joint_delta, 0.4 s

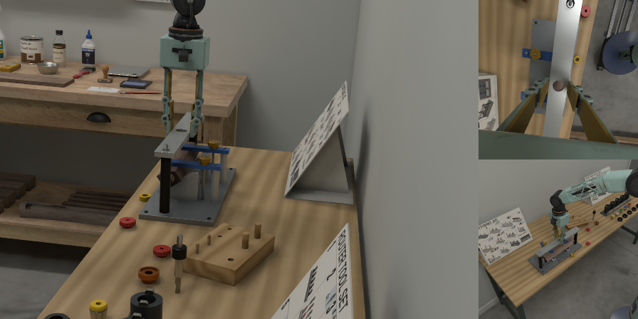R joints 5 27 96 -1 57 109, 780 -65 1041, -1 -1 -100, -92 39 0, 49. Torso joints 13. Camera 386 -1909 1558, 28 91 -30, 96 -27 6

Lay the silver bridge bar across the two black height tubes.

R500500502499498501512
